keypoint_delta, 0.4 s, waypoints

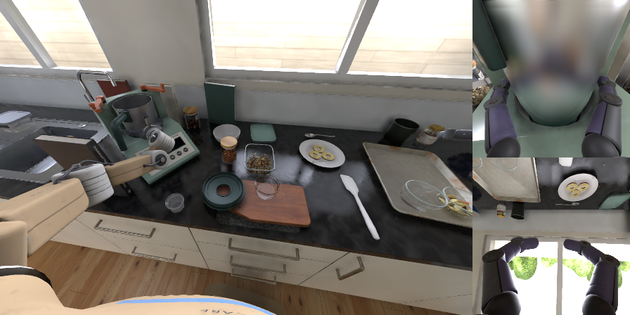R 510 216 293, 20 58 79, -97 0 24, 36, tips 0 -27 130, 0 26 130. L -429 390 634, -66 14 74, 74 0 67, 126, tips 0 84 142, 0 -77 145. Base. Head 14 43. Camera 560, 0 69 73, 100 0 0

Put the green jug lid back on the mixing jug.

R500500500496499500504499498t500500500i500500501 L550489466499501499500501499t500506495i500487492 B500500500 E499500
